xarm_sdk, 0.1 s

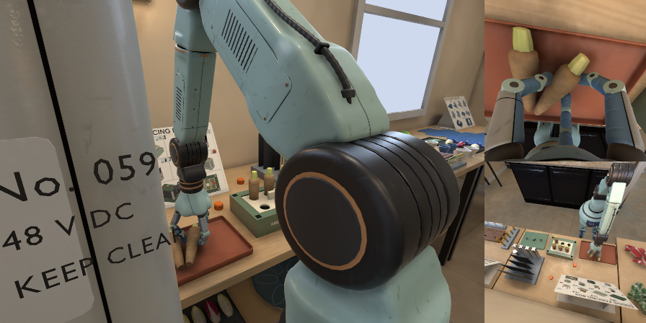R 401 13 29, 0 0 -100, -39 -92 1, 38, tips 0 -30 146, 23 16 146, -18 12 145. Base. Camera -134 198 449, 80 -50 -34, -53 -84 0
arm.set_servo_cartesian([400.9, 12.7, 29.3, 179.7, 0.0, -23.2])
arm.set_gripper_position(225)
arm.move_thumb(0.0, -30.2, 146.4)
arm.move_index(23.4, 15.5, 145.8)
arm.move_middle(-18.5, 12.2, 145.3)
base.move(0.0, 0.0, 0.0)

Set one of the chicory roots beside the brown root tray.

arm.set_servo_cartesian([400.9, 12.7, 55.3, 179.7, 0.0, -23.7])
arm.set_gripper_position(135)
arm.move_thumb(0.0, -20.1, 142.9)
arm.move_index(15.4, 5.6, 141.8)
arm.move_middle(-13.5, 6.2, 142.3)
base.move(0.0, 0.1, 0.0)
